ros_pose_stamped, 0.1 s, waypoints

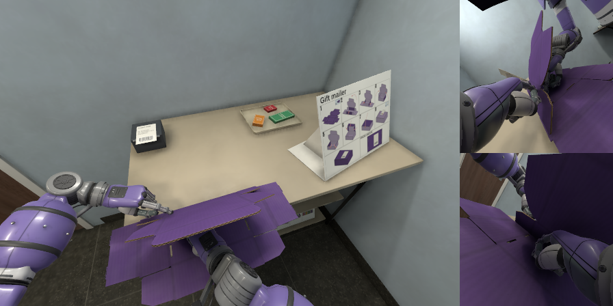R 327 120 805, 30 27 -92, 71 58 40, 0, tips 32 78 94, 29 109 122, 5 41 64, -10 38 59. L 375 254 846, 7 -45 -89, -14 88 -45, 0, tips 33 -78 94, 30 -109 121, 5 -40 64, -10 -38 59. Base. Camera 147 6 1358, 70 6 -71, 9 -100 0
right_pose: {position: {x: 0.3269, y: 0.1196, z: 0.8051}, orientation: {x: 0.416, y: 0.886, z: 0.188, w: 0.081}}
right_gripper: {position: 0.0000}
right_thumb: {thumb_x: 0.0322, thumb_y: 0.0782, thumb_z: 0.0938}
right_index: {index_x: 0.0290, index_y: 0.1086, index_z: 0.1219}
right_middle: {middle_x: 0.0055, middle_y: 0.0406, middle_z: 0.0637}
right_ring: {ring_x: -0.0099, ring_y: 0.0378, ring_z: 0.0591}
left_pose: {position: {x: 0.3754, y: 0.2544, z: 0.8464}, orientation: {x: -0.077, y: 0.969, z: -0.232, w: 0.018}}
left_gripper: {position: 0.0000}
left_thumb: {thumb_x: 0.0331, thumb_y: -0.0784, thumb_z: 0.0942}
left_index: {index_x: 0.0298, index_y: -0.1092, index_z: 0.1215}
left_middle: {middle_x: 0.0054, middle_y: -0.0403, middle_z: 0.0638}
left_ring: {ring_x: -0.0099, ring_y: -0.0376, ring_z: 0.0588}
base: {forward: 0.0000, left: 0.0000, turn_left: 0.000}

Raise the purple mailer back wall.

right_pose: {position: {x: 0.3299, y: 0.1186, z: 0.7949}, orientation: {x: 0.420, y: 0.889, z: 0.164, w: 0.077}}
right_thumb: {thumb_x: 0.0332, thumb_y: 0.0779, thumb_z: 0.0941}
right_index: {index_x: 0.0269, index_y: 0.1028, index_z: 0.1241}
right_middle: {middle_x: 0.0055, middle_y: 0.0406, middle_z: 0.0636}
right_ring: {ring_x: -0.0099, ring_y: 0.0370, ring_z: 0.0593}
left_pose: {position: {x: 0.3877, y: 0.2564, z: 0.8457}, orientation: {x: -0.064, y: 0.960, z: -0.272, w: 0.019}}
left_thumb: {thumb_x: 0.0328, thumb_y: -0.0793, thumb_z: 0.0945}
left_index: {index_x: 0.0317, index_y: -0.1100, index_z: 0.1208}
left_middle: {middle_x: 0.0053, middle_y: -0.0403, middle_z: 0.0637}
base: {forward: -0.0004, left: 0.0000, turn_left: 0.000}
